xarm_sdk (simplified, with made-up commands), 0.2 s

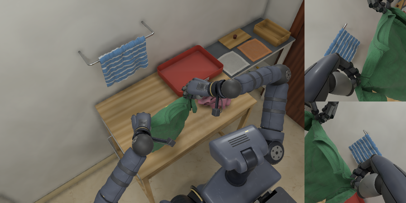R 413 -60 1209, 38 1 -93, 76 57 31, 0, tips 14 45 122, 20 59 125, 3 59 125, -13 53 122, -28 54 109. L 417 178 1190, 37 0 -93, -76 58 -30, 0, tips 17 -45 122, 22 -57 126, 5 -53 125, -13 -49 122, -28 -51 109. Base. Camera -82 372 2099, 52 -26 -81, -54 -84 -8
right.set_servo_cartesian([412.8, -60.4, 1209.0, 161.3, 12.3, 123.1])
right.set_gripper_position(0)
right.move_thumb(14.2, 44.8, 121.6)
right.move_index(20.4, 58.6, 125.3)
right.move_middle(2.8, 59.0, 125.3)
right.move_ring(-12.7, 52.5, 121.5)
right.move_little(-27.9, 53.8, 109.3)
left.set_servo_cartesian([416.8, 178.5, 1190.2, -161.9, 12.2, -123.4])
left.set_gripper_position(0)
left.move_thumb(17.0, -45.3, 121.9)
left.move_index(22.0, -57.5, 126.3)
left.move_middle(5.5, -53.5, 124.6)
left.move_ring(-12.9, -49.2, 121.9)
left.move_little(-27.8, -51.0, 109.4)
base.move(0.0, 0.0, 0.0)

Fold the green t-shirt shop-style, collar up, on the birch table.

right.set_servo_cartesian([413.1, -60.9, 1208.5, 161.4, 12.2, 123.0])
right.move_thumb(20.6, 78.4, 100.6)
right.move_index(19.8, 34.9, 113.9)
right.move_middle(4.7, 46.5, 119.5)
right.move_ring(-12.7, 52.3, 121.5)
right.move_little(-27.8, 54.2, 109.3)
left.set_servo_cartesian([416.8, 178.9, 1190.0, -161.9, 12.2, -123.4])
left.move_thumb(20.5, -79.0, 100.6)
left.move_index(19.0, -30.9, 113.6)
left.move_middle(5.1, -42.2, 118.5)
left.move_ring(-12.9, -49.1, 121.9)
left.move_little(-27.0, -51.6, 108.7)
base.move(0.1, 0.0, 0.0)
